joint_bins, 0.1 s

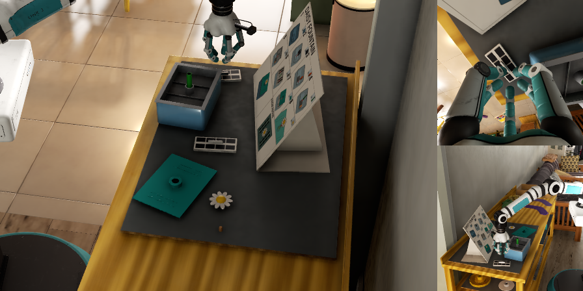R joints -33 68 47 0 65 -149, 670 394 103, 0 -1 -100, -100 -3 0, 30, tips 0 -23 146, 21 -7 146, 13 18 146, -13 19 146, -21 -7 146. Torso joints 692. Base. Camera 588 -1390 1338, 3 75 -67, 100 -4 0

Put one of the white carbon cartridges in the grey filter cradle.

128 137 116 129 132 129 52 128 128 128 128 128 128 128 128 128 128 128 128 128 128 128 128 128 128 128
